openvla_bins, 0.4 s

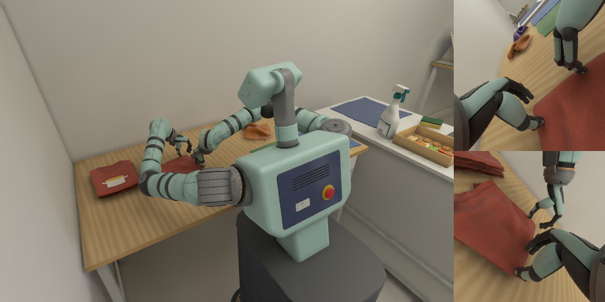R -119 61 1184, 4 84 55, -50 -46 73, 38, tips 13 14 104, 18 65 105, 3 64 105. L -203 9 1270, 4 84 55, -68 43 -60, 38, tips 13 -14 104, 18 -65 105, 3 -64 105. Base. Camera 1523, -4 -84 -55

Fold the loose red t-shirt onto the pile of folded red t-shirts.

128 139 136 128 123 125 118 128 128 128 128 128 128 128 128 128 127 140 133 129 128 129 122 128 128 128 128 128 128 128 128 128 128 128 128
